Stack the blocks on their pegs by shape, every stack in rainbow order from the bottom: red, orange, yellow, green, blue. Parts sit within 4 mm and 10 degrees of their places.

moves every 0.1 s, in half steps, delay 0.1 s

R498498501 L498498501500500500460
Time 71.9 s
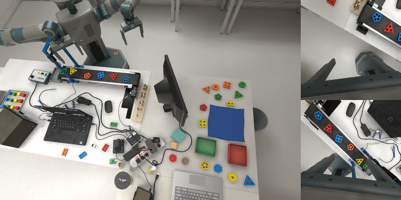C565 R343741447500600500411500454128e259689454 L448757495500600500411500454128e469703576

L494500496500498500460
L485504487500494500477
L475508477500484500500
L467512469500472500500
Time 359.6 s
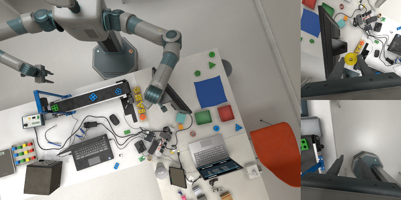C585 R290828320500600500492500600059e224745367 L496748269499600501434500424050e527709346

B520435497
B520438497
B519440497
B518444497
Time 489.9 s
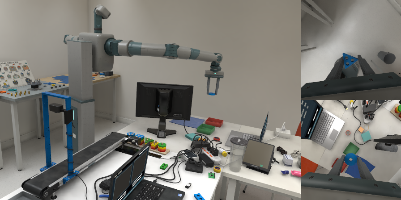C515 R619602697501600500400501506050e537526678 L375613905500600499593500538057e293527896

B495501499
B494496499
B486493498
B478490496
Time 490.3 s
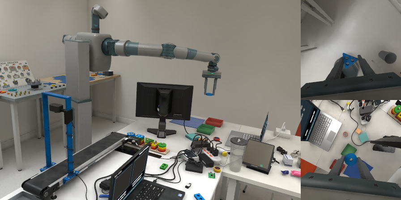C515 R615603695500600500400500507050e533526675 L373613904500600499593501537057e291527895

B470486495
B463483494
B457480493
B453478492
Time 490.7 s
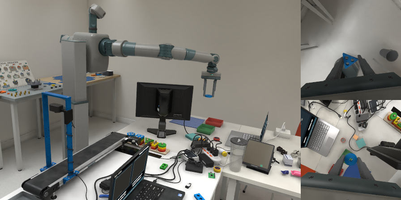C515 R609603678501600500400500508050e526526659 L370613891500600499593500536057e287527883

B448476491
B444474490
B440472490
B438471490
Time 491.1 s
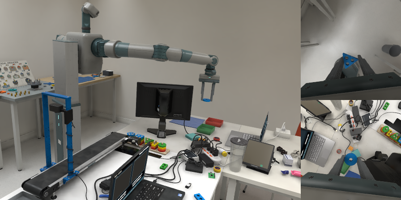C515 R600603649500600500401500511050e516526633 L366613869500600499594501533057e283527863

B436470489
B435470489
B434470489
B436470489
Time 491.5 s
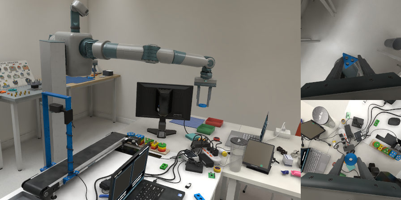C515 R586603614500600500401500514050e502526600 L359613840500600499595500530057e276527837

B438471489
B440472490
B443474491
B448476491
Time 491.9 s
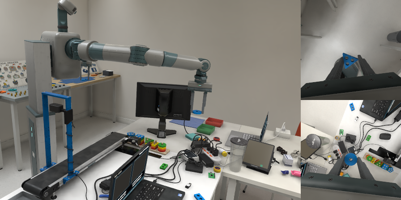C515 R571603579500600500401500517050e487526568 L352613813500600499596500527057e269527813

B453478492
B459480493
B465483494
B471487495
